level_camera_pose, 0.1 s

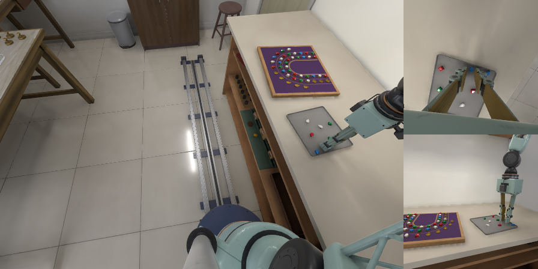R 527 594 275, 0 100 0, -91 0 -41, 25. Base. Camera 625, 0 88 47, 100 0 0
R632649319500600500409500459025 B500500500

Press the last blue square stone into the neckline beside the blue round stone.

R632649319500600500409500459000
